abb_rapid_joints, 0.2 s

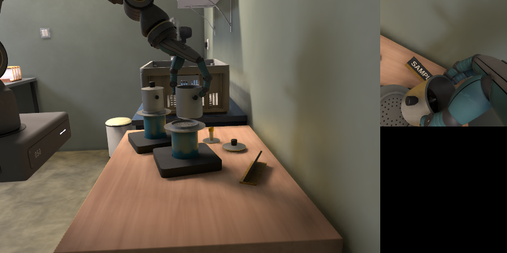R joints -61 16 -61 117 -11 24 41, 503 -5 180, -1 0 -100, 89 -46 -1, 52, tips 12 6 104, 18 71 105, 3 71 105. Torso joints 526. Base. Camera 457 -654 282, 7 96 -27, 100 -8 -3
MoveAbsJ [-60.9,16.2,-61.1,116.7,-10.6,23.9,40.7], vmax, fine, tool0;
g_MoveTo 52.2;
Set_thumb [11.7,5.8,104.4];
Set_index [17.6,70.5,105.1];
Set_middle [3.2,70.6,105.2];
Set_torso [525.7];
Set_base [0.0,0.0,0.0];

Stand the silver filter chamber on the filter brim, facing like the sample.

MoveAbsJ [-71.2,19.2,-66.8,118.3,-13.7,25.6,52.0], vmax, fine, tool0;
g_MoveTo 37.3;
Set_thumb [11.9,19.9,103.5];
Set_index [17.1,60.8,104.4];
Set_middle [3.5,65.0,104.4];
Set_base [-0.1,0.1,0.0];
